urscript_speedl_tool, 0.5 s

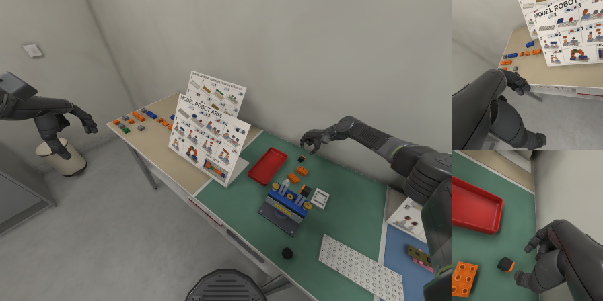R 395 551 557, 2 100 1, -50 0 87, 21, tips 15 22 124, 15 72 126, 6 43 74, -10 40 66, -22 39 60. L -358 259 292, 0 100 0, 0 0 -100, 76, tips 15 -1 124, 24 -92 125, 6 -92 125, -10 -40 66, -22 -39 59. Base. Head 0 45. Camera 1473, 0 71 71, 100 0 0

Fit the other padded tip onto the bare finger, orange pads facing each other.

speedl(in_tool([-0.002, 0.000, 0.015, 0.01, 0.04, 0.07]), a=5) # right
rq_move(200) # right
set_thumb([0.000, 0.000, 0.000]) # right
set_index([0.000, 0.000, 0.000]) # right
set_middle([0.000, 0.000, 0.000]) # right
set_ring([0.000, 0.000, 0.000]) # right
set_little([0.000, 0.000, 0.000]) # right
speedl(in_tool([0.000, 0.000, 0.000, 0.00, 0.00, 0.00]), a=5) # left
rq_move(52) # left
set_thumb([0.000, 0.000, 0.000]) # left
set_index([0.000, 0.000, 0.000]) # left
set_middle([0.000, 0.000, 0.000]) # left
set_ring([0.000, 0.000, 0.000]) # left
set_little([0.000, 0.000, 0.000]) # left
set_base([0.000, 0.000, 0.000])
set_head([0.00, 0.00])
